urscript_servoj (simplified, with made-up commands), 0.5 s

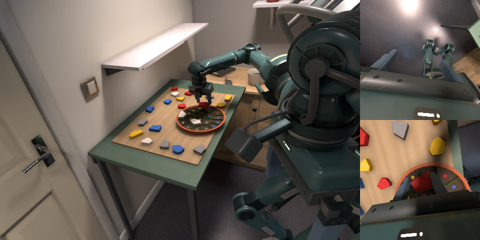R joints 109 93 -110 119 -103 106 145, 297 -487 74, -17 -30 -94, -86 51 0, 52. L joints 162 65 -116 113 133 -115 51, 284 306 347, 0 0 -100, 0 -100 0, 110. Torso joints 255. Base. Camera 423 489 626, 1 -83 -55, -99 6 -10
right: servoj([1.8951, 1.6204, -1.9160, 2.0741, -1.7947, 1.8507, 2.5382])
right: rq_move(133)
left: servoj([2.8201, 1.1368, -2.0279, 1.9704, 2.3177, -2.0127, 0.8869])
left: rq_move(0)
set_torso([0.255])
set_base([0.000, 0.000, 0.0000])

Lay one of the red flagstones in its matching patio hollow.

right: servoj([2.0494, 1.6881, -2.0462, 2.0622, -1.7362, 1.9319, 2.7954])
right: rq_move(148)
set_base([0.000, 0.000, 0.0001])
